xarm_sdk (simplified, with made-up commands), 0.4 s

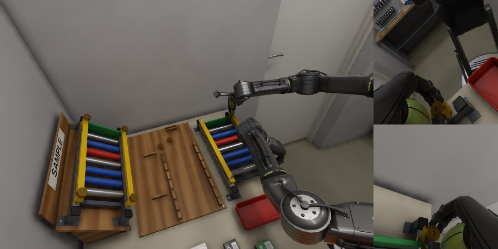R 574 -337 96, 0 -1 -100, 26 -97 1, 18, tips 14 30 123, 23 64 125, 5 62 124, -10 43 55, -22 42 51. L 384 -61 94, 0 0 -100, 91 42 0, 18, tips 16 -30 124, 24 -62 125, 6 -64 125, -10 -43 56, -22 -42 50. Base. Camera 505 470 782, 26 -67 -70, -95 -31 -6
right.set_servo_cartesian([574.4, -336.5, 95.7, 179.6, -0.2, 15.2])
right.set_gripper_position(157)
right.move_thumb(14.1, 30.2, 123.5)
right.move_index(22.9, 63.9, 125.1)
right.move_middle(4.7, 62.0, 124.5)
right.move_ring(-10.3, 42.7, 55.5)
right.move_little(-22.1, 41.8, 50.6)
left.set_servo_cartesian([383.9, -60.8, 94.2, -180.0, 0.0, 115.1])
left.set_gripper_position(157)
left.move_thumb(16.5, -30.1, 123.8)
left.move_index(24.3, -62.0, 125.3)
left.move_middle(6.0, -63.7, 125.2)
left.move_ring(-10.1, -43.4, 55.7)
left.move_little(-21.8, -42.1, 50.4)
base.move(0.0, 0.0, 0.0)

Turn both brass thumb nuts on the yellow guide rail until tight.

right.set_servo_cartesian([575.5, -336.1, 97.2, 180.1, -0.2, 16.2])
right.set_gripper_position(30)
right.move_thumb(16.2, 45.2, 119.5)
right.move_index(22.4, 55.8, 123.1)
right.move_middle(5.0, 56.0, 122.5)
right.move_ring(-10.6, 43.0, 55.2)
right.move_little(-21.8, 42.0, 50.3)
left.set_servo_cartesian([385.0, -62.7, 95.0, -179.8, -0.1, 116.0])
left.set_gripper_position(30)
left.move_thumb(14.3, -42.3, 119.7)
left.move_index(22.8, -55.4, 123.3)
left.move_middle(5.9, -57.0, 122.2)
left.move_ring(-10.2, -43.7, 55.6)
left.move_little(-21.5, -42.1, 50.3)
base.move(-0.1, -0.2, 0.0)
